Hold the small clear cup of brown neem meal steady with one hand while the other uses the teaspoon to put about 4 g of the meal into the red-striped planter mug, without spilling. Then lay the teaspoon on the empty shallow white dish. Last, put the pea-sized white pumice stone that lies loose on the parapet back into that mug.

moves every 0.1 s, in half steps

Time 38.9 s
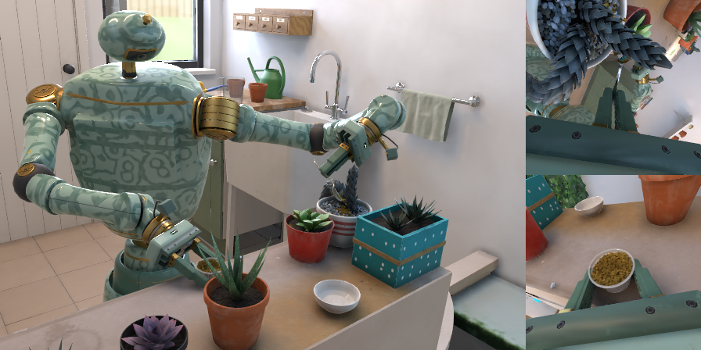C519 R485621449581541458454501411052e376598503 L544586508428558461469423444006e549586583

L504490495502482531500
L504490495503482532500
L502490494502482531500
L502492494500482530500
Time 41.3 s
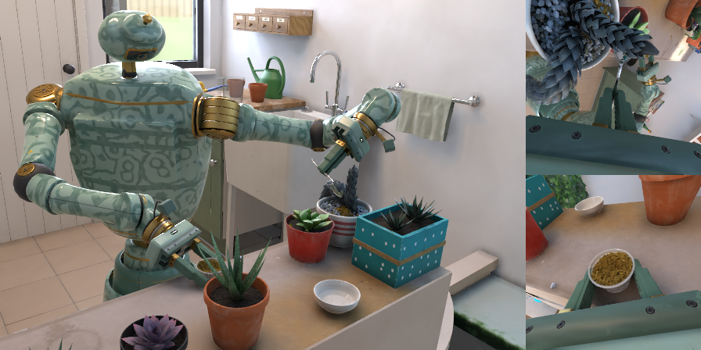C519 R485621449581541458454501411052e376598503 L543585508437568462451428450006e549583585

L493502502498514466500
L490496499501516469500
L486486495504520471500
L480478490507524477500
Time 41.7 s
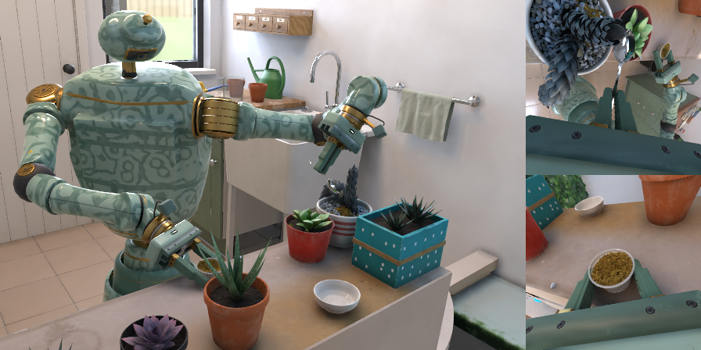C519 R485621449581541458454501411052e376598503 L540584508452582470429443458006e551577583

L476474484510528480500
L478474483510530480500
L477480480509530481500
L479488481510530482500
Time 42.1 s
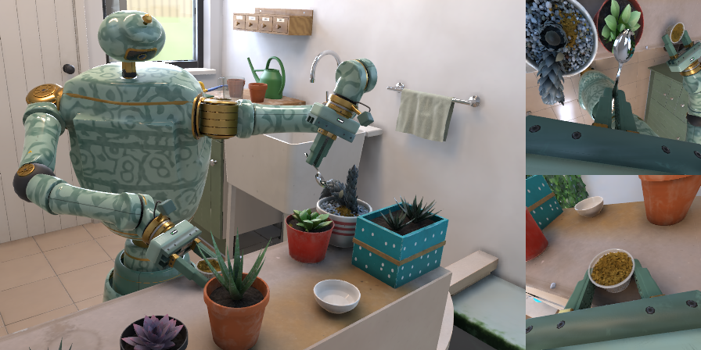C519 R485621449581541458454501411052e376598503 L535579504461591485414458472006e554567573

L480492480510530482500
L481494476509532484500
L481496476506532484500
L481498476506532484500e500470449
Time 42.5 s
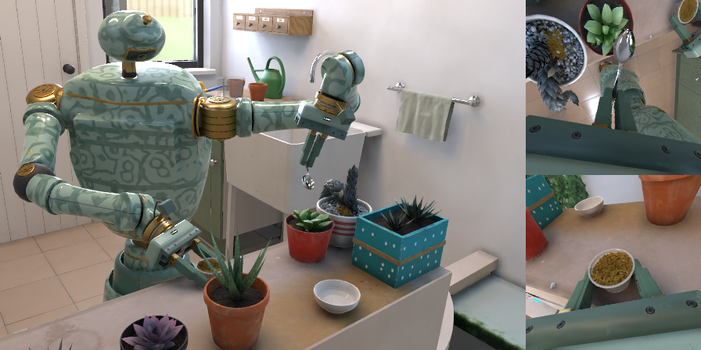C519 R485621449581541458454501411052e376598503 L531578499472596500404472492006e555560561

L481496476505532483500e497468449
L481496476505530483500e497482446
L484496478502526486500
L489498482501522490500
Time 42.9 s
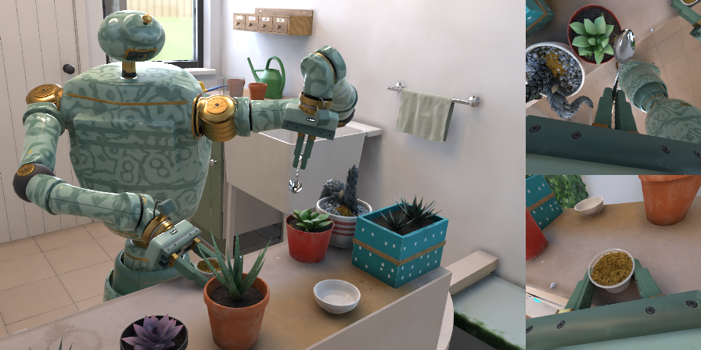C519 R485621449581541458454501411052e376598503 L527577493486599509402485513006e555556550

L489496485501520490500
L489496482502520489500
L487496481502522489500e489456482
L483496477502526489500e483438483
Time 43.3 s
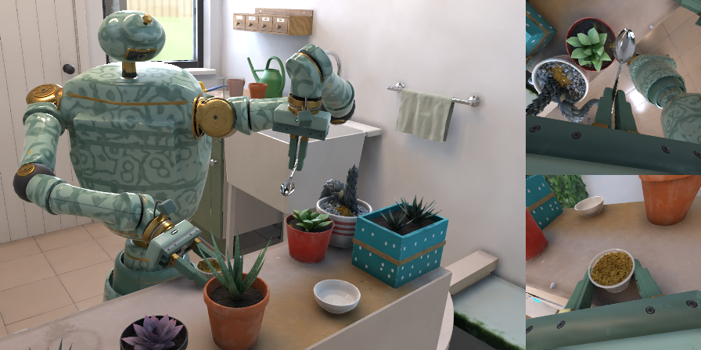C519 R486621449581541458454501411052e376598503 L525577489497599512405493530006e553551544

L480492469502530491500e476430476
L475492462504534493500e469430465
L470494455507534492500e465438455
L469492454507534492500
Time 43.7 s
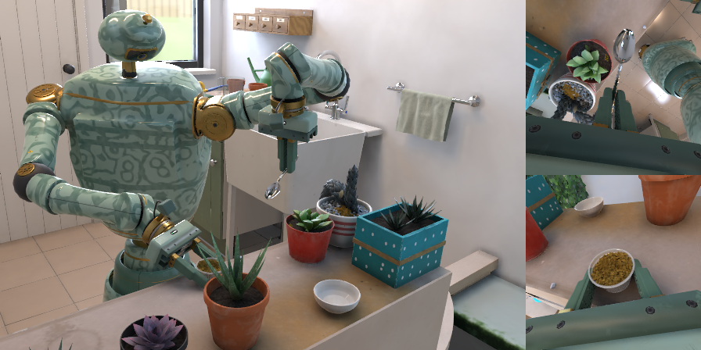C519 R485621449581541458454501411052e376598503 L519576481508598516415498552006e546535536

L467492452505536494500
L467492452505536494500
L466492454507536492500
L466494454504534493500
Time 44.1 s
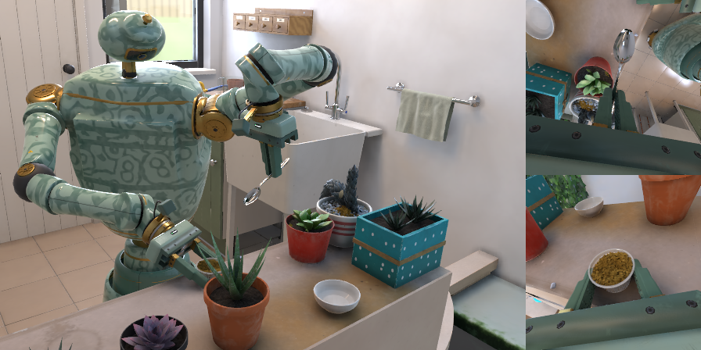C519 R485621449581541458454501411052e376598503 L511574470518597518432499574006e535525525

L470506458504532493500
L479520466504526493500e475504459
L490536475502520494500
L497548482501516496500
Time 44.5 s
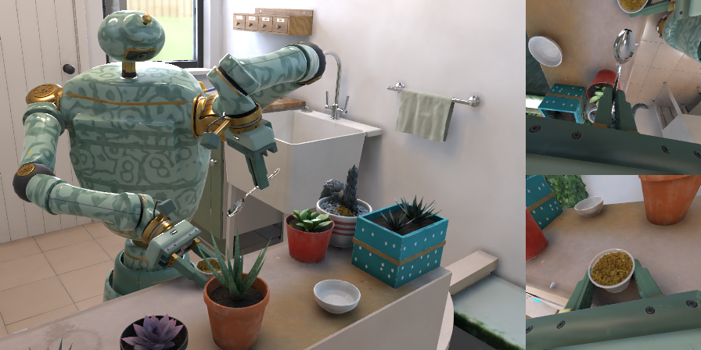C519 R485621449581541458454501411052e376598503 L506579462527595517449499586006e529525516

L498554487501516496500
L496556489502514494500
L495552488502512491500
L492544488505512488500
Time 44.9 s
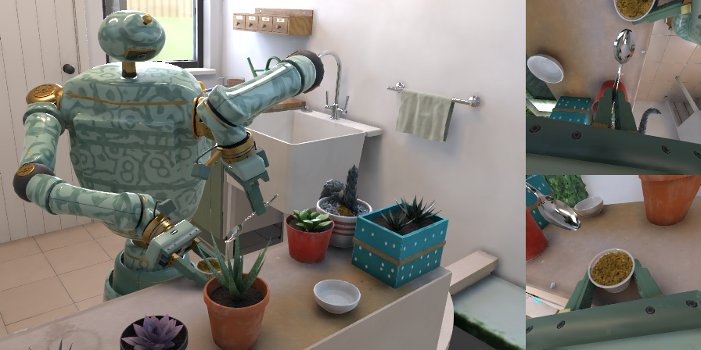C519 R485621449581541458454501411052e376598503 L506592459534593516458499591006e527528510

L484530488509508481500e460506457
L477520487510504477500e443500450
L474518487509502478500e438494456
L477520493505500483500e448498465
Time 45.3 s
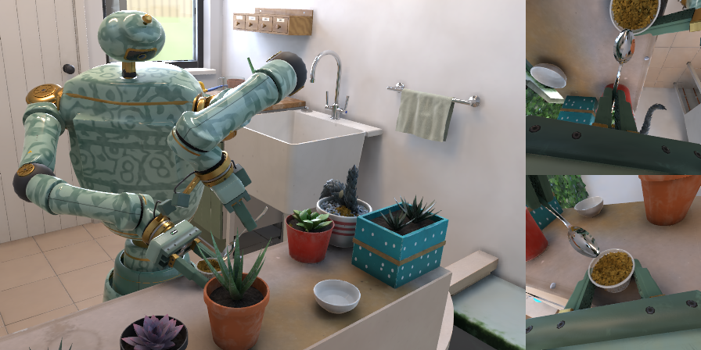C519 R485621449581541458454501411052e376598503 L501598456549585521462499593006e515528501

L483522495502500491500
L488522495
L493524499499500504500
L496524502495500509500
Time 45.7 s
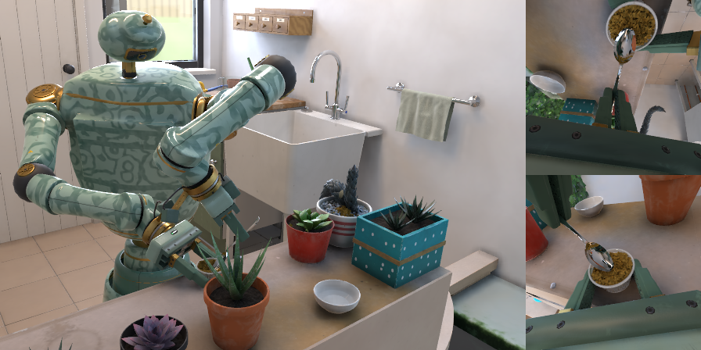C519 R485621449581541458454501411052e376598503 L498603455551583521462499592006e511531497

L499522502492500515500
L502520501491500519500
L503518503490500523500
L503518503489500528500
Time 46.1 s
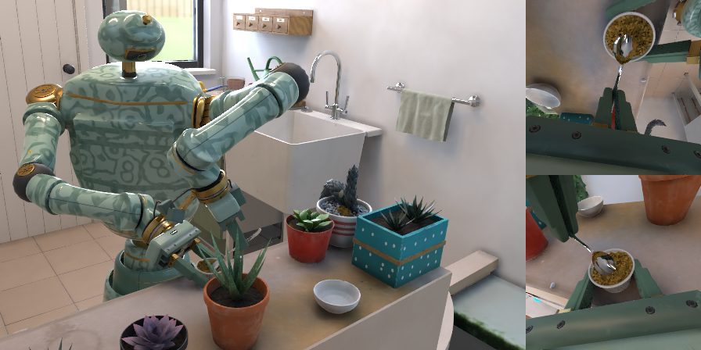C519 R485621449581541458454501411052e376598503 L498608455539591516462500593006e520535500

L502516504489498528500
L502514504487498526500
L503512503487500526500e550534534
L505512504487500526500e547538534
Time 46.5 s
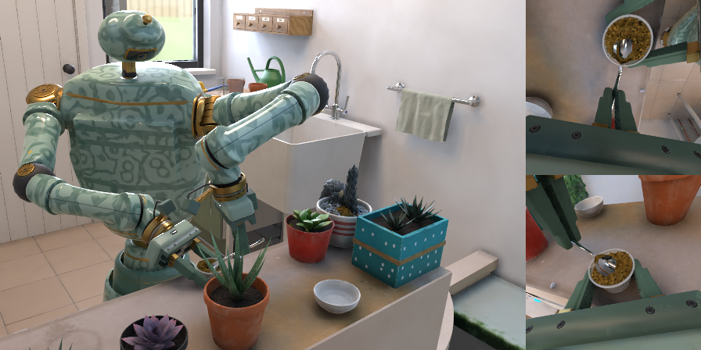C519 R485621449581541458454501411052e376598503 L499611455519598508462500592006e532541507

L506512502487500526500e545538537
L505510504489500528500
L505510504489500528500
L505508504489500525500
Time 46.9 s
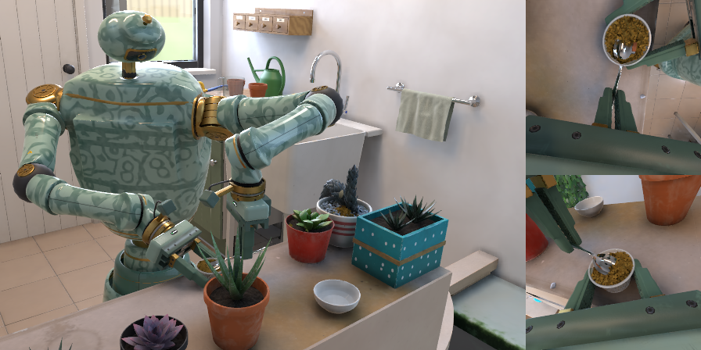C519 R486621449581541458454501411052e376598503 L500614456498600499462500592006e542549516

L506508505489500525500
L506506505489500525500
L506506505489500525500
L505504504490500526500
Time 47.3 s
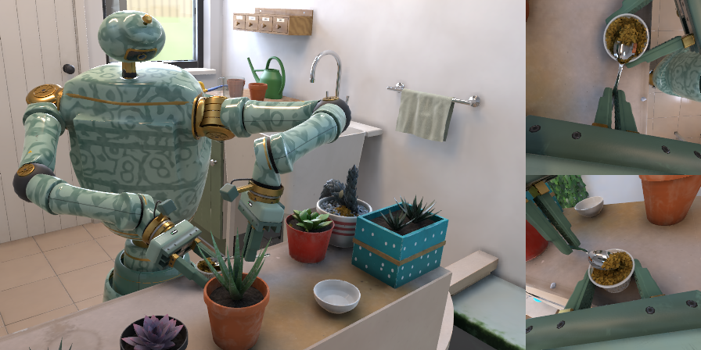C519 R485621449581541458454501411052e376598503 L501616457478597491462500592006e548556525

L506498502489500525500
L506494502490500523500
L503490503493500517500
L502488501496500510500
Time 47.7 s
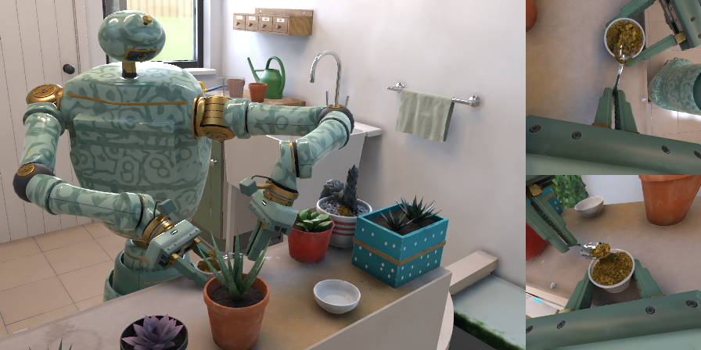C519 R485621449581541458454501411052e376598503 L502615457462591485462500593006e552562532

hold
L499496502499500502500
hold
hold
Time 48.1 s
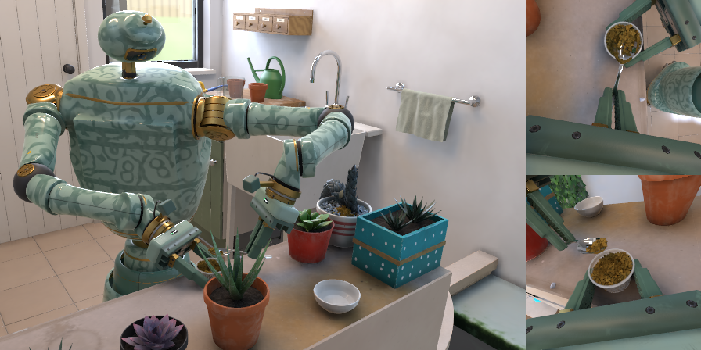C519 R485621449581541458454501411052e376598503 L502614457461590484462500593006e552562533

hold
L503496503505500491500
L506490502509500481500
L506484502510500474500
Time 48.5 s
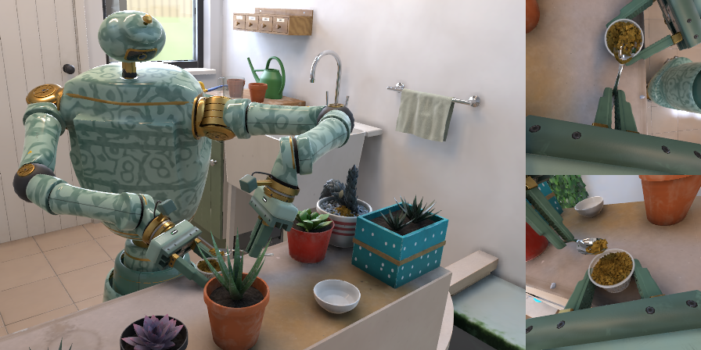C519 R485621449581541458454501411052e376598503 L503613457467593487462499593006e551560531

L505482504514500469500
L505480504516500466500
L504478501515500465500
L503480500513500467500e467460452
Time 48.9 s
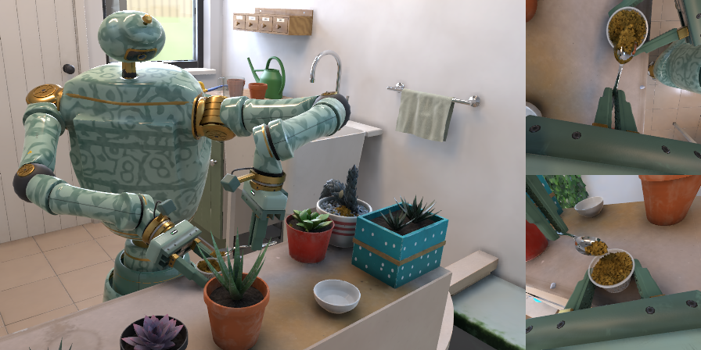C519 R485621449581541458454501411052e376598503 L504609458491600497462499592006e546551523

L500480500513500467500e463458454
L497480500513500467500e457458452
L496480499513500467500
L494480498515502465500
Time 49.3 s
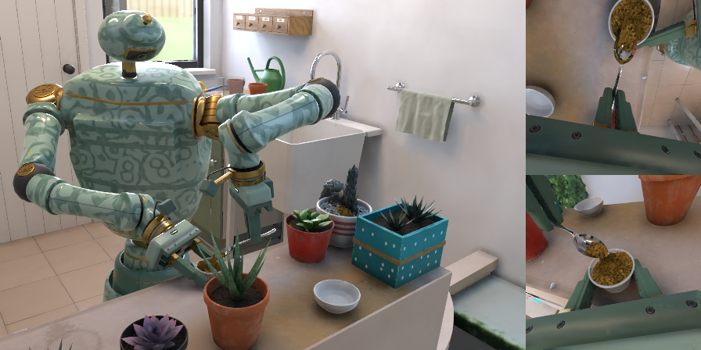C519 R485621449581541458454501411052e376598503 L504605457516598507462500592006e537542513

L494480498515500465500
L491480498515500468500
L491480498515500468500
L490482496512500468500
